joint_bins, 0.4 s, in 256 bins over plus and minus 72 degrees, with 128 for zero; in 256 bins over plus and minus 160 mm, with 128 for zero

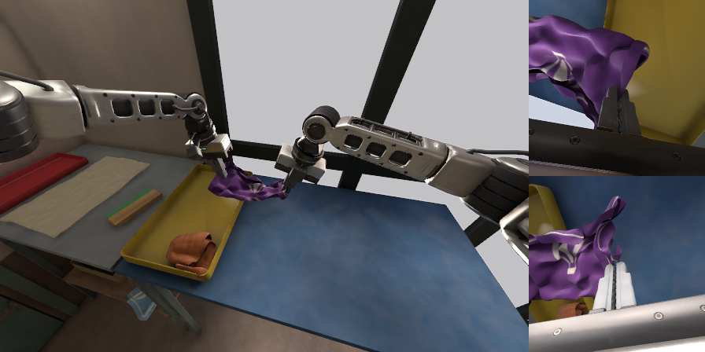R joints 78 29 -77 91 79 -80 75, 508 -63 125, 16 24 -96, -24 -93 -27, 2. L joints 102 24 -117 65 -61 67 20, 567 130 128, 2 -21 -98, 23 95 -20, 2. Torso joints 373. Base. Head 0 39. Camera 126 0 477, 78 0 -63, 0 -100 0

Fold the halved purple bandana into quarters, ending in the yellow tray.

130 104 126 109 121 136 134 10 126 142 132 116 131 136 105 13 129 128 128 128 128 128
